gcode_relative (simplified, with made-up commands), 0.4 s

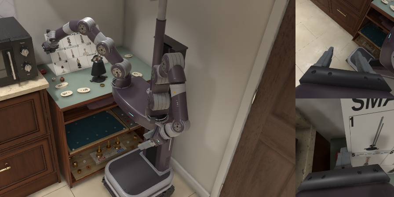R 323 -742 957, 5 -66 -75, -100 -8 0, 0. L 252 331 939, 42 -58 -70, -82 -58 -1, 69. Base. Camera 872 1086 1884, -52 -63 -58, -80 59 7

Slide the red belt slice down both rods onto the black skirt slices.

T1 G91 G1 X20.4 Y0.9 Z-0.8
T2 G91 G1 X-0.4 Y0.1 Z0.1
